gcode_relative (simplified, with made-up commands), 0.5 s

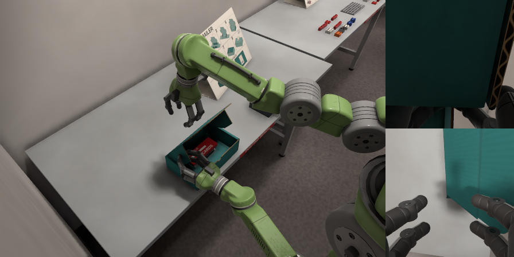R 633 61 278, 18 0 -98, -98 1 -18, 51, tips 19 -33 147, 18 33 146, -18 33 147, -18 -33 146. L 599 108 118, 100 4 2, -4 100 -4, 0, tips 19 8 145, 18 -4 146, -18 -7 144, -18 5 145. Base. Camera 167 495 893, 48 -49 -73, -73 -68 -2

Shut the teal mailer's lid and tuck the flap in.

T1 G91 G1 X-28.2 Y-0.1 Z-28.5 A-0.2 B2.2 C0.0 S50.7
T2 G91 G1 X0.0 Y0.0 Z0.0 A0.0 B0.0 C0.0 S0.4
